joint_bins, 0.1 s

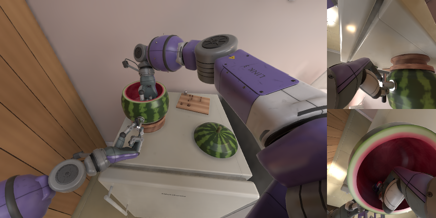R joints 124 30 -112 52 130 -105 66, 509 -176 138, -74 58 -34, 12 -38 -92, 0, tips 21 44 80, 17 48 125, 6 44 74, -10 40 66. L joints 91 37 -95 112 126 -1 150, 452 -123 111, 49 -81 32, 38 53 76, 10, tips 19 -28 125, 15 -60 126, 7 -45 63, -10 -43 55. Torso joints 413. Base. Head -33 41. Camera 163 -46 452, 63 -41 -66, -55 -84 0

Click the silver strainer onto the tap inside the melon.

128 128 128 128 128 128 128 0 128 128 128 128 128 128 128 128 128 128 128 128 126 128 132 127 129 123 128 0 128 127 128 128 129 127 128 128 128 128 128 128 128 128 128 128 128 128
